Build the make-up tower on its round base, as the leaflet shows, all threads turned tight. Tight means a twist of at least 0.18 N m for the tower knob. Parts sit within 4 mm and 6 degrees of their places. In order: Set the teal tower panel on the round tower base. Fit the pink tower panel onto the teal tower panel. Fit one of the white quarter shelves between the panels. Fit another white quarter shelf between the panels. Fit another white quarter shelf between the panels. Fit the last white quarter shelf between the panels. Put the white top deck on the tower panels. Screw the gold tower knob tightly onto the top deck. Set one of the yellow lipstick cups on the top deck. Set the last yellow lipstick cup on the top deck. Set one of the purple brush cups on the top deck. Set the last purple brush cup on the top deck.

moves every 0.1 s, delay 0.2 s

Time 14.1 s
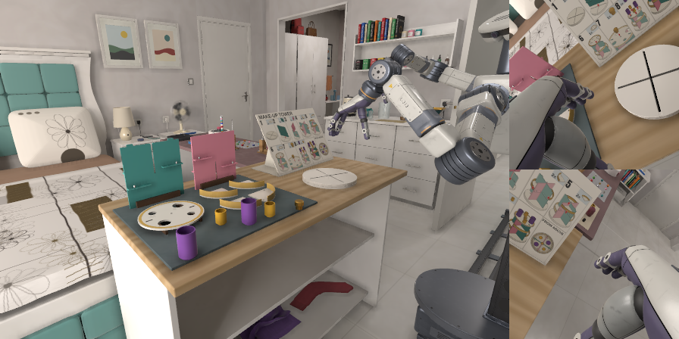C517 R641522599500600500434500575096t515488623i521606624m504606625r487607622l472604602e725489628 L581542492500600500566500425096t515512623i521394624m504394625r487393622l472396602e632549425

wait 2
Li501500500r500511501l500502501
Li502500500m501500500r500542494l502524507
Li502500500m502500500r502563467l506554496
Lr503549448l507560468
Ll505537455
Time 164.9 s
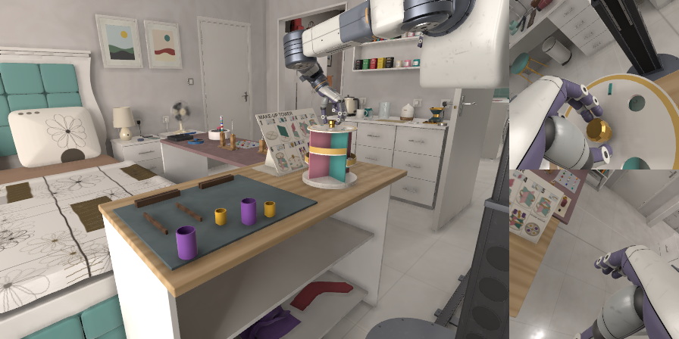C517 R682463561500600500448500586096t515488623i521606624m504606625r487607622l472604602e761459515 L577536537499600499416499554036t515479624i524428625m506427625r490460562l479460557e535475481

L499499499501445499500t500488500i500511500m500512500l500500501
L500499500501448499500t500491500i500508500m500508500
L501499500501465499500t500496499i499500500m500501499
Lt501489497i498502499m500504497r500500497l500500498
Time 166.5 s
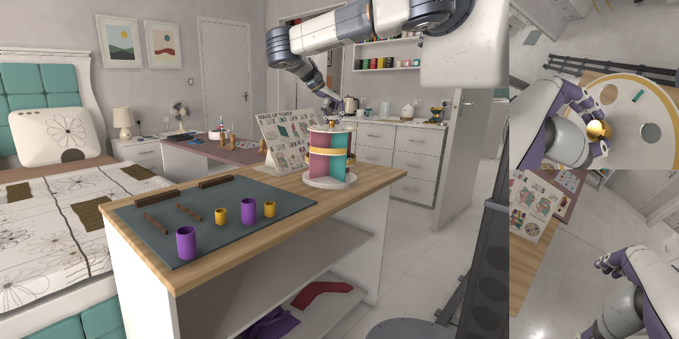C517 R682463561500600500448500586096t515488623i521606624m504606625r487607622l472604602e761459516 L577536537499600500400499502023t516472624i524434625m507434625r491459557l479459552e521475466

L501500500500552500500t500481494i499509498m500510496r500499499
L501500500500551500500r500499499e536491534
L501500500500551501500r500499499
L501500500500551501500t499481494
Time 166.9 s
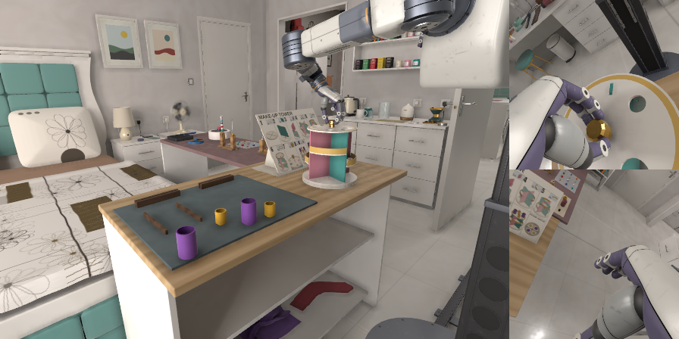C517 R682463561500600500448500586096t515488623i521606624m504606625r487607622l472604602e761459516 L577536538501600501425500566022t516472624i524435625m506434625r490458556l478458551e534476480

L501500500500541501500
L500500500499522501500
hold
L500500499500501501500
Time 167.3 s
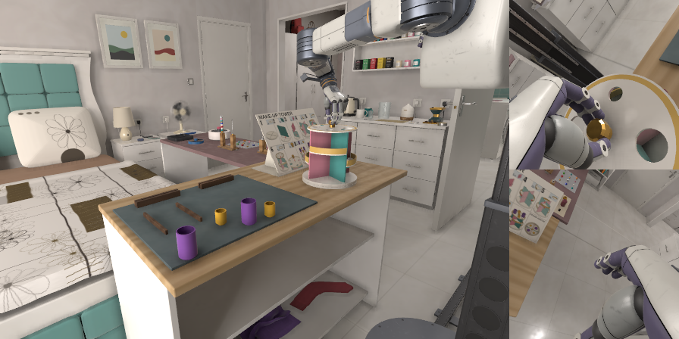C517 R683463561500600500448500586096t515488623i521606624m504606625r487607622l472604602e761459516 L577536538501600500477500597022t516472624i524435625m507434625r490457556l478458551e546473490

Lt499484495i499507498m499508497
Lt499487497i499505499m499507498
Lt499489497i499504499m500505498
Lt500496499i500501499m500502499
L500500500500499500500t500501500i500499500m501499500
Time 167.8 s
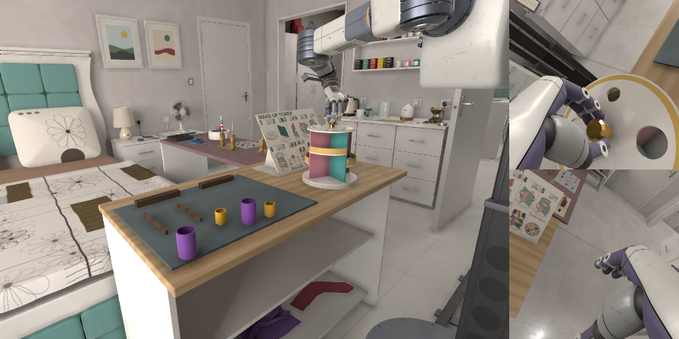C517 R682463561500600500448500586096t515488623i521606624m504606625r487607622l472604602e761459516 L577536538500600500479500598023t516472624i524435625m506434625r490457556l478458551e547473490

Lt500503500i500497500m500497500
L500500500500495500500t500504500i500495500m500495500
L500500500500478500500t500505500i500494500m500495500r500500503l501502502e489500493
L500500500500459500500i500496500r500501504l501503503
L499500500500448500500t499502500r500502507l500501504
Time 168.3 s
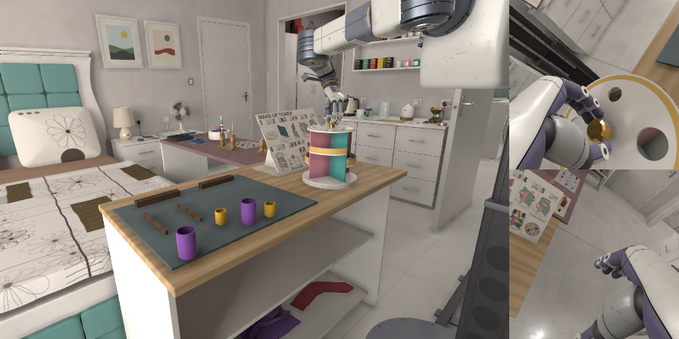C517 R683463561500600500448500586096t515488623i521606624m504606625r487607622l472604602e761459516 L577536538500600500474500596031t516476624i524430625m507430625r490457556l478458551e547473490

L499500499500444500500r500501504l500501503e462508468
L499500499501444500500r500500503
L500500499501445500500r500500502l500500502e461502461
L500500500501445499500r500500502
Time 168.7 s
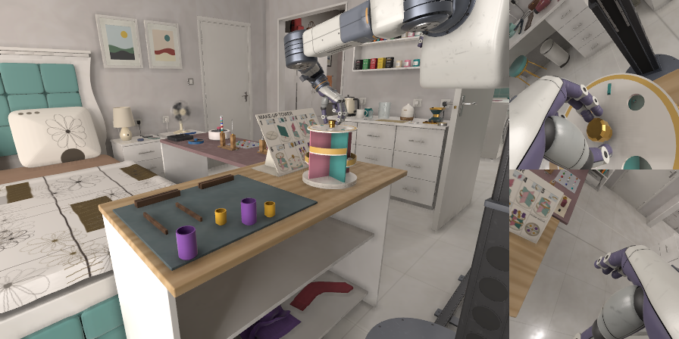C517 R682463561500600500448500586096t515488623i521606624m504606625r487607622l472604602e761459516 L577536538499600500417499556036t515479624i524427625m507427625r490459562l478461556e536475482

L500499500501445499500t500494500i500505500m500506500r500501503l501500503e467496459
L500499500501445499500t500488500i500511500m500512500
L501499500501449499500i500511500e478480471
L501499499501466499500t500497499i499500500m499501499
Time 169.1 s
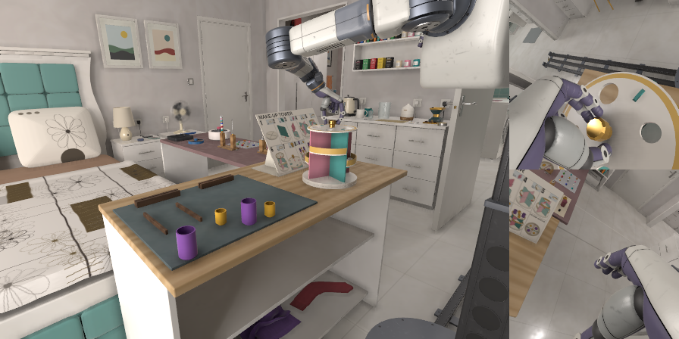C517 R682463561500600500448500586096t515488623i521606624m504606625r487607622l472604602e761459516 L577536538499600500401499484030t515476624i524430625m507431625r490460565l479461558e521475466

L500499499501485499500t502490497i499501499m499504497r500500497l500499498
Lt504483494i498505497m499508495l500500497
Lt503483494i499507497r500500497l501500497
Lt503481494i499510497m500510496r500500497l501499498
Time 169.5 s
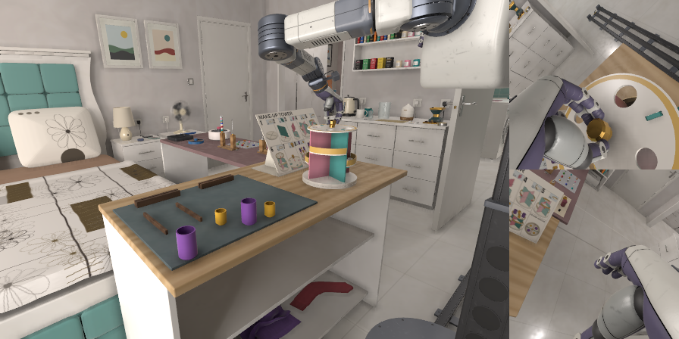C517 R683463561500600500448500586096t515488623i521606624m504606625r487607622l472604602e761459516 L577536537500600500415500447023t514472624i524434625m506433625r490460565l479461558e515470458

L501499500m500510497r500500497l501499498
Lr500500497l500500498
Li498509498r500500497l500500498
hold
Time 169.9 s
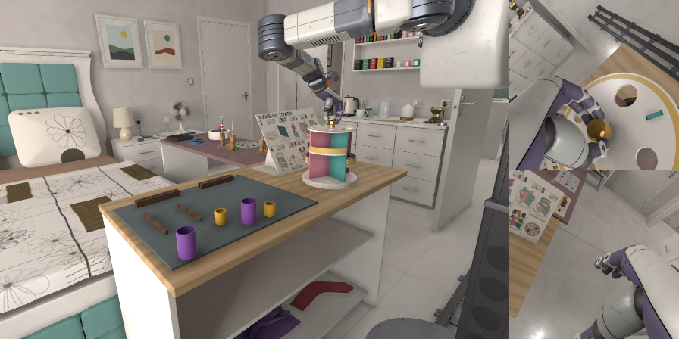C517 R682463561500600500448500586096t515488623i521606624m504606625r487607622l472604602e761459516 L577536537500600500415500447022t515471624i524434625m506434625r490460561l479460555e515470458

Lt502481494r500499497l500499498
L501499500
hold
Lr499499499l500499499
hold
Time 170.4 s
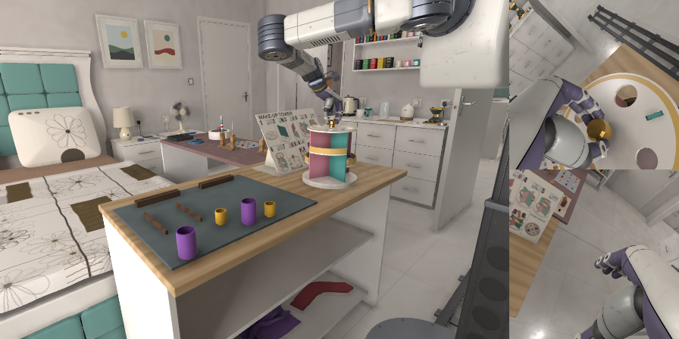C517 R682463561500600500448500586096t515488623i521606624m504606625r487607622l472604602e761459516 L577536537500600500415500447022t515471624i524434625m506434625r490459557l479459552e515470458

L501499500500502501500
L501499500500511501500r500498499
L500499501499527500500
L500499501499540500500
L501499500500547500500e522507532
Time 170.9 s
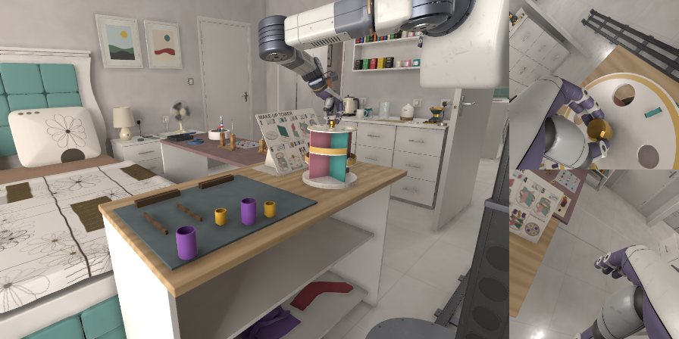C517 R682463561500600500448500586096t515488623i521606624m504606625r487607622l472604602e761459516 L577536537499600500410500456022t515471624i523434625m506435625r490458556l478458551e516471459

L501499500500549500500t500481494
L501499500500551500500
L501499500500551500500
L501499500500550500500e535494536
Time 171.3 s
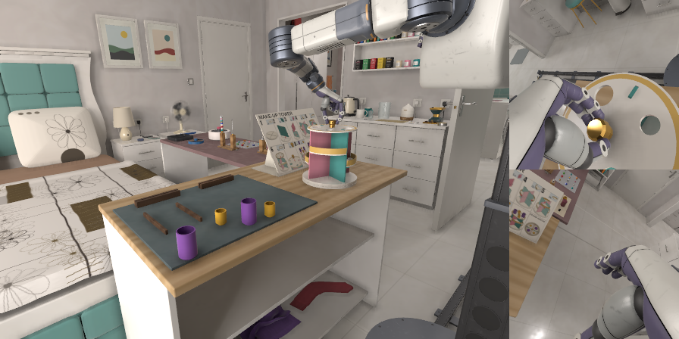C517 R682463561500600500448500586096t515488623i521606624m504606625r487607622l472604602e761459516 L577536538500600500402500518022t516471624i523434625m506435625r490457556l478458551e523474469

L501499500499550501500
L500499500500551501500
L500499499500550501500
L500499499500550501500e528491520
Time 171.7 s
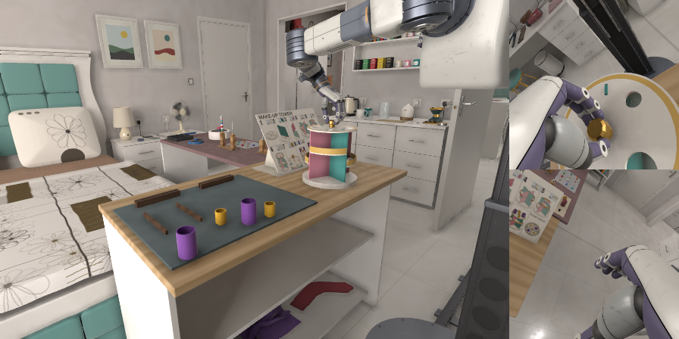C517 R682463561500600500448500586096t515488623i521606624m504606625r487607622l472604602e761459516 L577536538501600500436500577022t516471624i523434625m506435625r490457556l478458551e537474483

L500499499500541502500
L500499500500524501500
L500499499500508501500t499481494m500508497
hold
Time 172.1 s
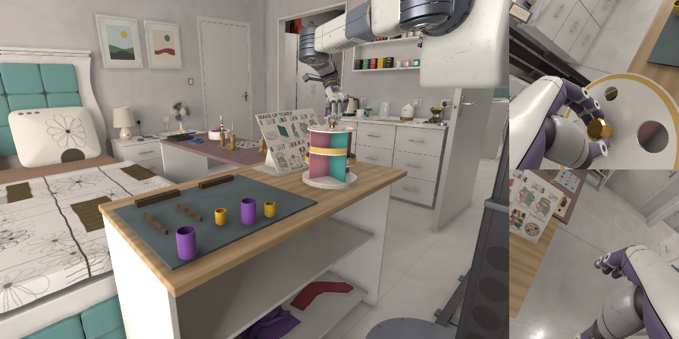C517 R682463562500600500448500586096t515488623i521606624m504606625r487607622l472604602e761459516 L577536538501600500492500600022t516471624i523434625m506435625r490457556l478458551e548471491

hold
Lt499485496i499507498m500507498
Lt500494498i500503499m500503499
L500499499500499500500t500501500i500499500m500499500
L500499500500495500500t500503500i500497500m500497500
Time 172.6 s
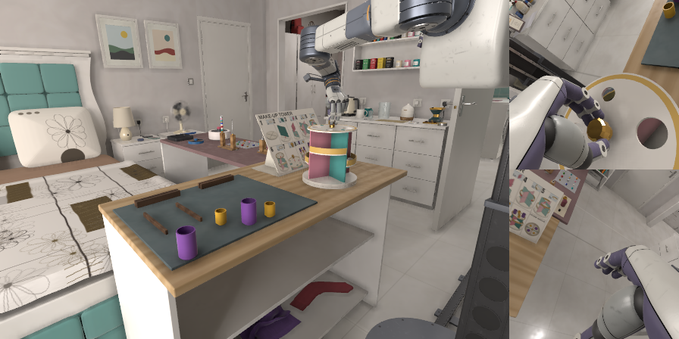C517 R682463562500600500448500586096t515488623i521606624m504606625r487607622l472604602e761459515 L577536538500600500495500600022t515472624i523435625m506435625r490457556l478458551e549471492

L500499500500478500500t500504500i500495500m500495500e492502496
L499500500500459501500t500505500i500494500m500494500r500501502l500501501
L498500500500447500500i500496500m500496500r500502506l501502505
L499501499501445500500r500501504l500501504e464507474
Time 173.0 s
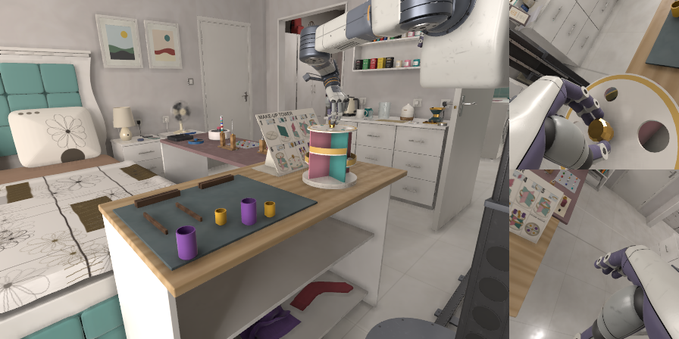C517 R683463561500600500448500586096t515488623i521606624m504606625r487607622l472604602e761459515 L577536538500600500483500599029t515475624i524431625m506431625r490457556l478458551e548471491

L499500499501445500500r500503504l501502504
L500500500500445500500r500502504l501502503e461504463
L500500500500445499500l501501503
L501500500501445499500t500494500i500505500m500506500r500499504l500500503e464499459
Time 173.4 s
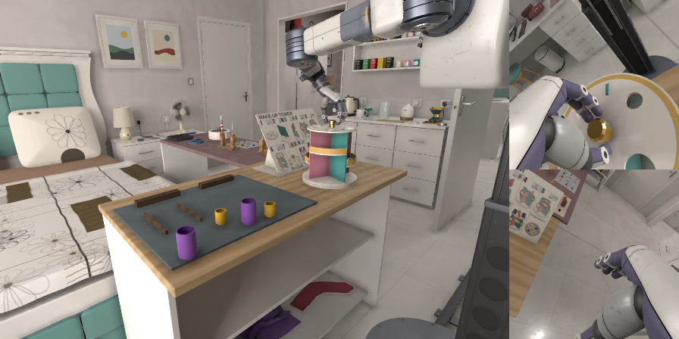C517 R682463561500600500448500586096t515488623i521606624m504606625r487607622l472604602e761459516 L577536538499600500421499561036t515479624i524428625m506428625r490459561l478460555e535474481

L500500499501444500500t500488500i500511500m500512500l500499502
L500499499501448500500i500511500
L500499499501467499500t501496499i500501500m500502499r500500499e484491477
L500500500501486499500t503489497i499502499m500504497r500500497l500500498
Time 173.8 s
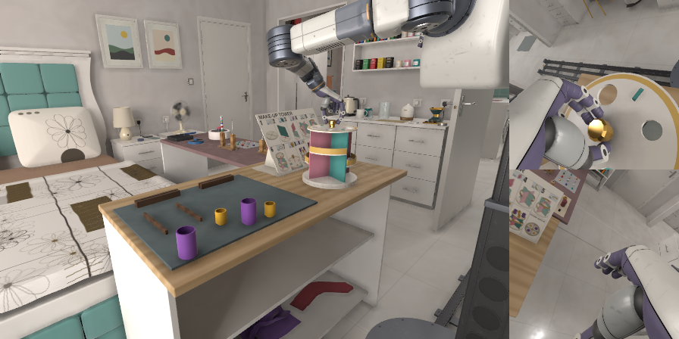C517 R682463561500600500448500586096t515488623i521606624m504606625r487607622l472604602e761459516 L577536538499600499401499490026t515474624i524433625m506433626r490460566l479461559e521474466

Lt504482494i498506497m500508495
Li498508497m500509496r500500497l501500497
Lt503481494i499510497m500511496r500500497
L501499500500501500500r500500497l501499497
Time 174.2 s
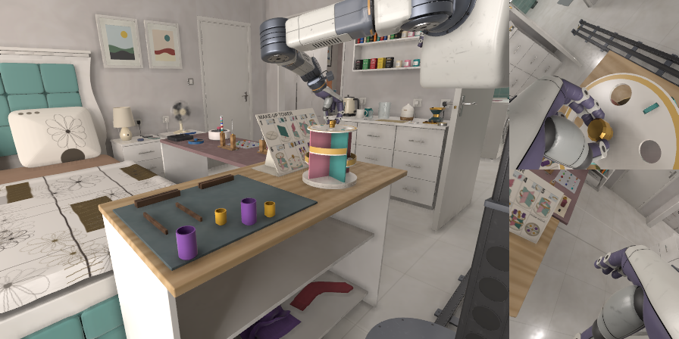C517 R682463561500600500448500586096t515488623i521606624m504606625r487607622l472604602e761459515 L577536537500600500408500461022t515471624i524434625m506434625r490460564l479461558e517472460

L501499500500502500500r500500497
L501500500500512500500r500500497l500500498
L501500500500528500500r500499497l500500498
L501500499500541500500e519507527
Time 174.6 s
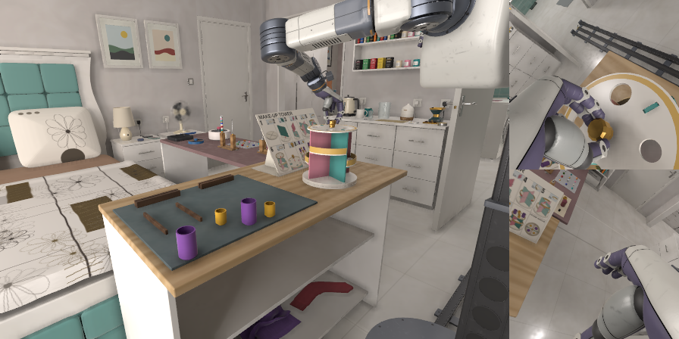C517 R682463561500600500448500586096t515488623i521606624m504606625r487607622l472604602e761459515 L577536538500600500408500462022t515471624i524435625m507435625r490460560l479460555e517472461

L501500499500547500500t501481494l500499498
L500500500500549500500r499499499
L500500500500550500500e533499536
L500500499500549500500
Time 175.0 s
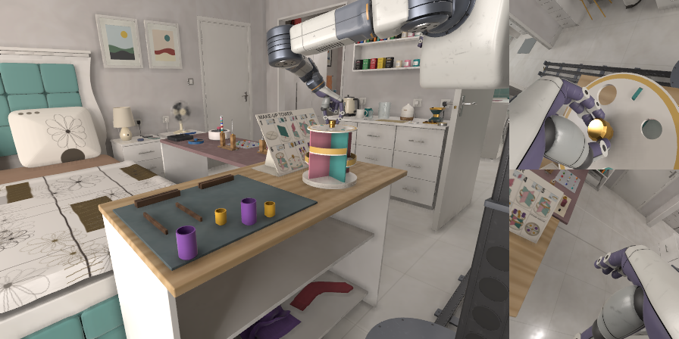C517 R682463561500600500448500586096t515488623i521606624m504606625r487607622l472604602e761459516 L577536538500600500400500509021t516471624i524434625m507435625r491459558l479460553e523475470

L500500499499549501500m499509497r500499499l500499499
L500500499499549501500e534492528
L500500499500549501500
L500499499500539500500
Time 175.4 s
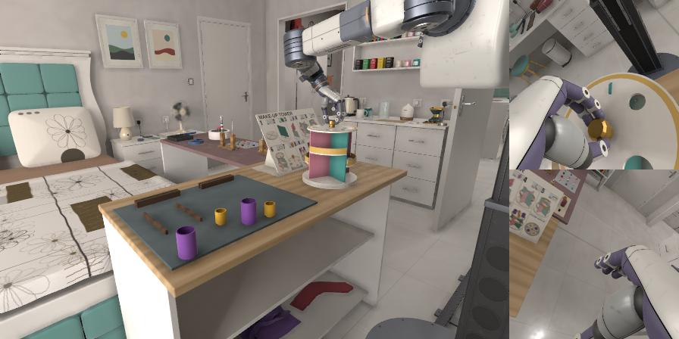C517 R682463561500600500448500586096t515488623i521606624m504606625r487607622l472604602e761459516 L577536538500600500428500570021t516471624i524434625m506435625r490458557l478459551e537474483

L499499499499520500500
hold
hold
L500500499500500500500
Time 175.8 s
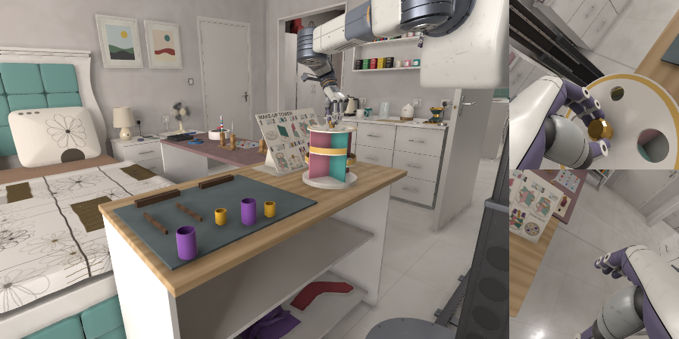C517 R683463561500600500448500586096t515488623i521606624m504606625r487607622l472604602e761459516 L577536538500600500473500596021t516471624i524435625m506436625r490458556l478458551e546472490

hold
Lt500485496i498507498m500507497
Lt500495499i499502500m500502499
L499500499500499500500t500501500i500499500m500499500
L499500500500498500500t500503500i501497500m500497500
L500500500500495500500t500504500i501495500m500495500
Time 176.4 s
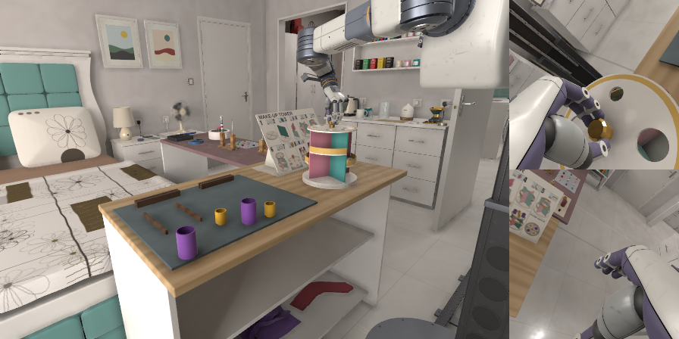C517 R682463561500600500448500586096t515488623i521606624m504606625r487607622l472604602e761459516 L577536538500600500474500596022t516472624i524434625m506435625r490458556l478458551e546472490

L500500500501480500500t500505500i500494500m500492500r500500503l500502504
L500500500501463500500i499497500m501495500r500501504l500501503e477504484
L499500500500453500500r500500505l501502505
L499500499500451500500r500500504l500500503e467503474
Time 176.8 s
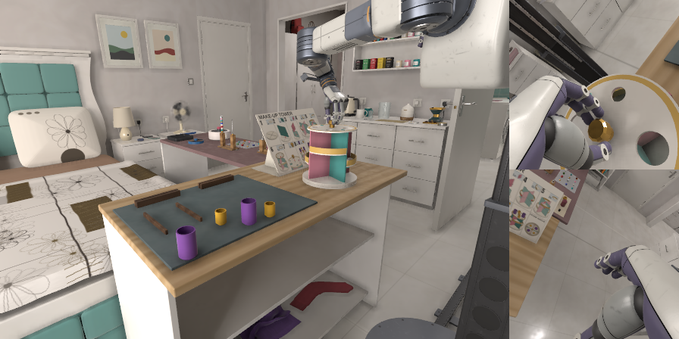C517 R683463561500600500448500586096t515488623i521606624m504606625r487607622l472604602e761459516 L577536538500600500463500593032t515477624i525429625m506430625r490458557l478459552e545473489

L499500499500451500500r500500503l500500503
L500500500500450500500i500499500r500500502l500500502
L501500500501450499500r500500502e466502462
L500500500501450499500t500494500i500505500m500506500r500502503l501501502
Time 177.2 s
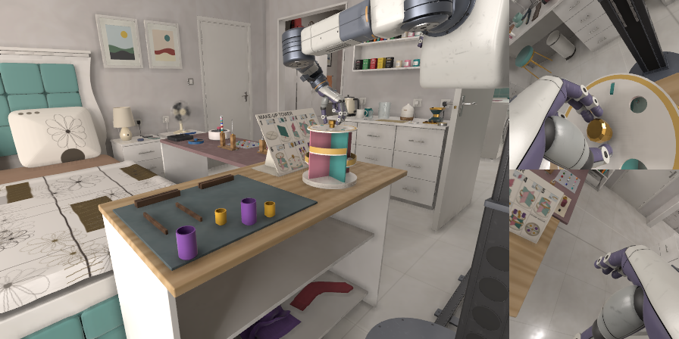C517 R682463561500600500448500586096t515488623i521606624m504606625r487607622l472604602e761459516 L577536537499600500414499551036t515479624i524428625m506427625r490458563l478460557e532474479

L500499499501451499500t500488500i500511500m500512500
L500499499501455499500t500492500i500508500m500508500e478490470
L501499500501470499500t500496499i500501500m500502499
L500500500500487500500t502489496i499502498m499504496r500500497l500499498
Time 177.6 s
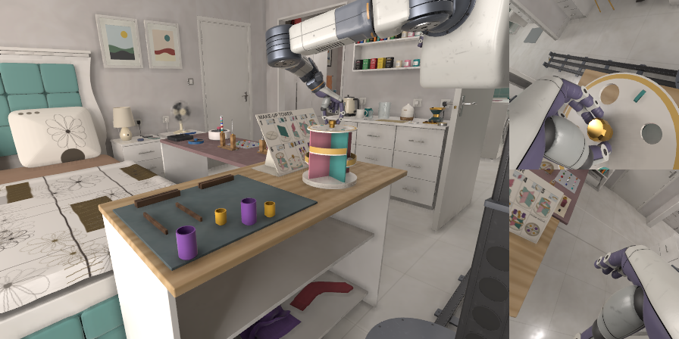C517 R682463561500600500448500586096t515488623i521606624m504606625r487607622l472604602e761459515 L577536537499600499401499484026t515474624i524433625m507433626r490460566l479461559e520474465

L500500501500497500500t503482494i498506497m499508495l501500497
Li499507498r500500497l501500497
Lt503482495i499508498m500509497r500500497l501499498
Lr500500497l501500498
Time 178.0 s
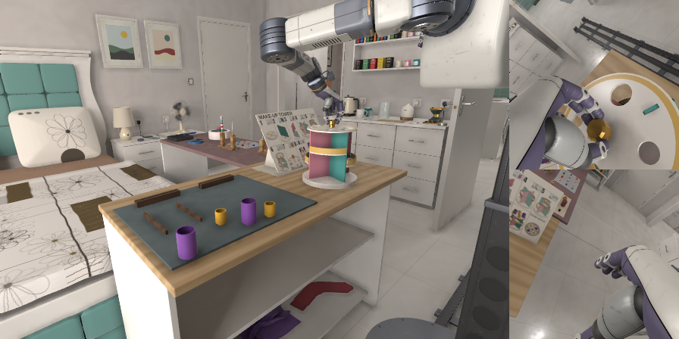C517 R682463561500600500448500586096t515488623i521606624m504606625r487607622l472604602e761459516 L577536537500600500409500458022t514471624i524434625m506434624r490460564l479461558e516472460

L501499500500501500500r500500497l500500498
L501499500500502500500i499508498r500500497l500500498
L501499500500512500500
L500499500500528501500r500499498l500499498
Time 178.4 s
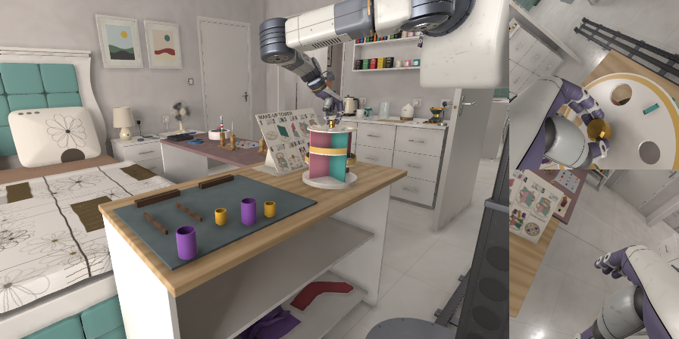C517 R682463561500600500448500586096t515488623i521606624m504606625r487607622l472604602e761459516 L577536537500600500409500459022t515471624i524434625m506434625r490460560l479461555e516472460

L501500500500542500500e520508528
L501500500500548500500
L501499500500549500500i498509498r499499499l500499499
L501499500500550500500e533498537
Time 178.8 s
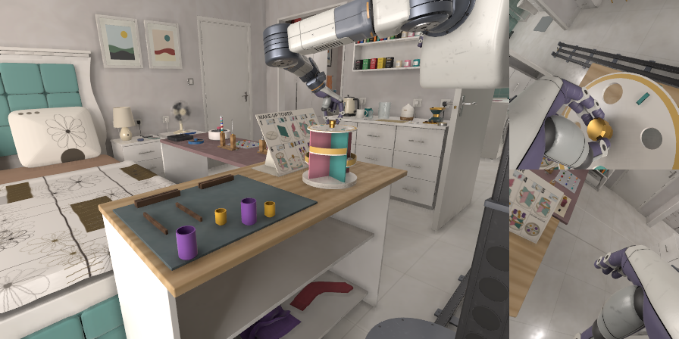C517 R682463561500600500448500586096t515488623i521606624m504606625r487607622l472604602e761459516 L577536537500600500400500491022t516471624i524434625m506434625r490460558l479460552e521474466

L501500500500550500500
L501500499500550501500t500482494r500499499
L501499499500551501500e535492530
L500500499499550501500
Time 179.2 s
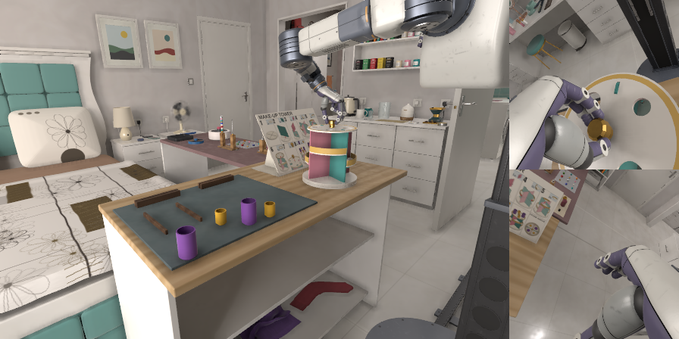C517 R682463561500600500448500586096t515488623i521606624m504606625r487607622l472604602e761459516 L577536538501600501417500556022t517471624i523434625m506435625r490459557l478459552e533475480

L500499500499540501500m500507498r500498499
L500499499500521501500
hold
hold
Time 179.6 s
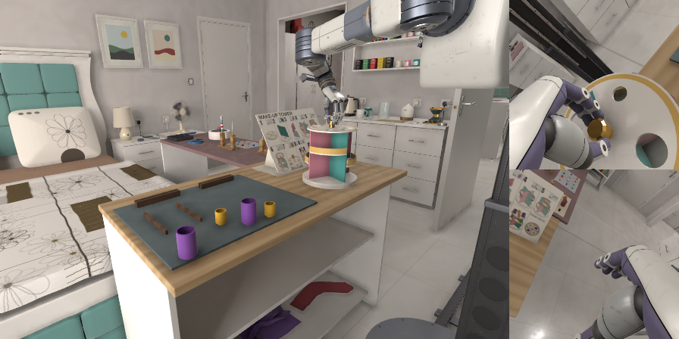C517 R682463562500600500448500586096t515488623i521606624m504606625r487607622l472604602e761459516 L577536538501600500468501595022t516471624i523434625m506435625r490458556l478459551e546472489

hold
Lt499482494
Lt499486496i499506498m500506498
Lt500495499i500502499m500502499
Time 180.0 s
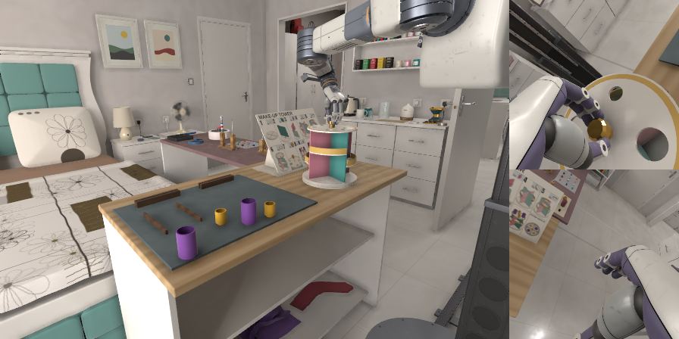C517 R682463561500600500448500586096t515488623i521606624m504606625r487607622l472604602e761459516 L577536538500600500474500597022t516471624i523434625m506435625r490457556l478459551e546472490

Lt500501500i500499500m500499500
L500500500500499500500t500503500i500497500m500497500
L500500500500495500500t500504500i500495500m500495500
L500500500500480500500t500506500i500494500m500493500r500502504l500501502e489502492
L499500500500463500500t500504500i500497500m500496500r500501503l500502505
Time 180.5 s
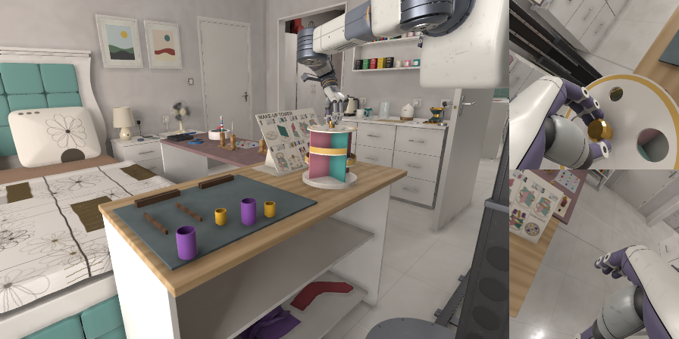C517 R682463561500600500448500586096t515488623i521606624m504606625r487607622l472604602e761459516 L577536538500600500473500596026t516474624i523433625m506433625r490457556l478459551e546472490

L499500500500453500500t499502500r500502506l500501504e470506477
L499500499500451500500r500501504
L499500499500451500500r500500504l501500502e465503469
L500500500501450499500r500500502
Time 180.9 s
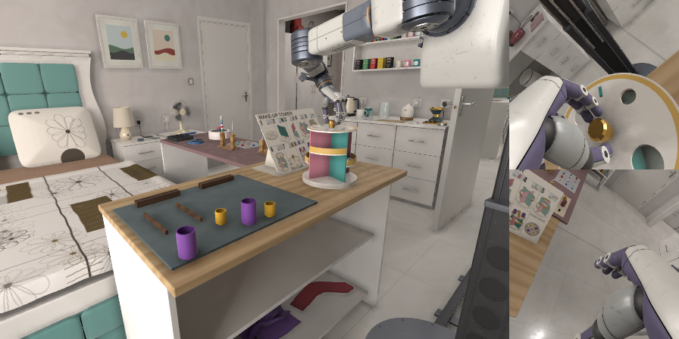C517 R683463561500600500448500586096t515488623i521606624m504606625r487607622l472604602e761459516 L577536538499600500436500577036t516479624i523428625m506427625r490458560l478460555e539474485

L501500500501450499500r500500502l500500502e466500463
L501500500501451499500t500494500i500505500m500506500r500501503l500501503
L500500499500451500500t500488500i500511500m500512500
L500499500500454500500t500492500i500508500m500508500e477490468
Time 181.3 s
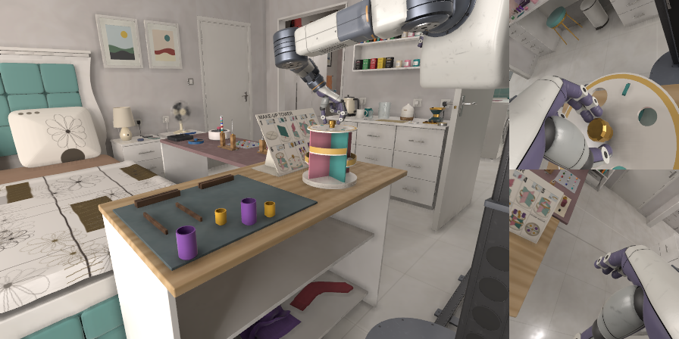C517 R682463561500600500448500586096t515488623i521606624m504606625r487607622l472604602e761459516 L577536538499600500402499519036t515479624i523428625m506427625r490459564l478460557e525475472

L500499500501470499500t501496499i500500499m500501499r500500499l501500499
L500499500501487499500t502489497i499502499m500503497r500500497l501499498
Lt503482494i499506498m500507496l501500497
Li499507498r500500497l501500497
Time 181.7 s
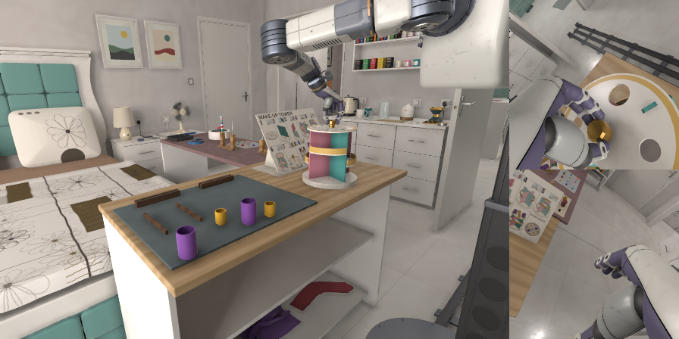C517 R682463561500600500448500586096t515488623i521606624m504606625r487607622l472604602e761459516 L577536537500600500408500461024t514473625i524434625m506433626r490460566l479461560e517472460

Lt503481494i499510497m500510497r500500497
L501499500500501500500r500500497l500500498
L501499500500503500500r500500497l500500498
L501500500500513501500i498509498r500500497l500500498
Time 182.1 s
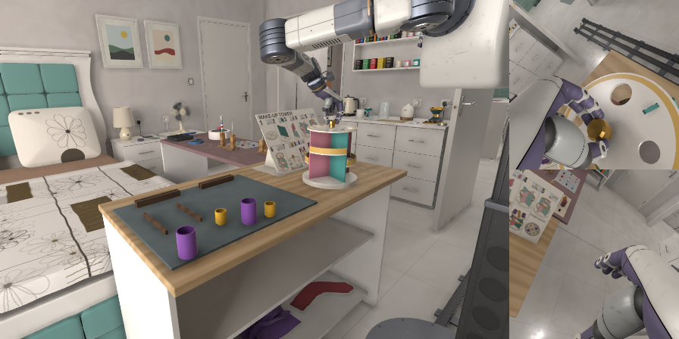C517 R682463561500600500448500586096t515488623i521606624m504606625r487607622l472604602e761459516 L577536537500600500409500459022t515471624i524434625m506434625r490460562l479461556e516472460

L500500500500528501500e512505518
L501500500500542500500r500499498l500499498
L501500500500548500500
L501500500500551500500e531501538
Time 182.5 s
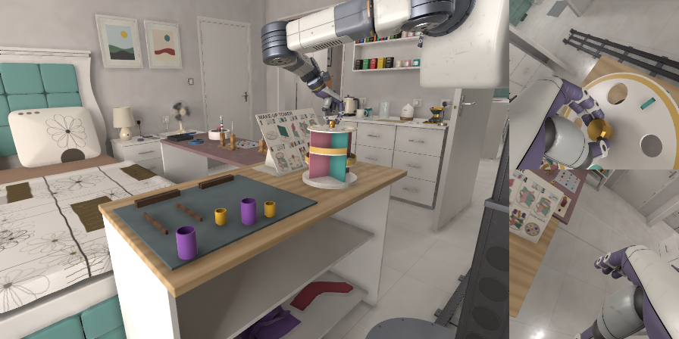C517 R682463561500600500448500586096t515488623i521606624m504606625r487607622l472604602e761459516 L577536537499600500403499476022t516471624i523434625m506435625r490460559l479461554e519473463

L500500500500551500500t501481494m500508497r499499499l500499499
L500500500499551501500
L500500499499551501500e537494534
L500500499500550501500t500481494r500499499l500499499
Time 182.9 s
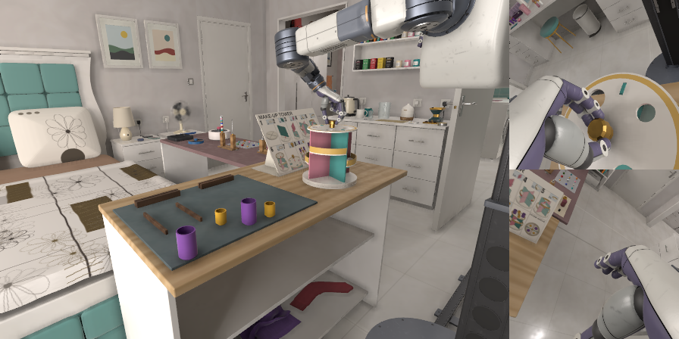C517 R682463561500600500448500586096t515488623i521606624m504606625r487607622l472604602e761459516 L577536538500600501410500543022t516471624i523434625m506435625r490459557l479460552e530475477

L500500499500551501500
L500500499500540501500
L500500500500522500500
hold
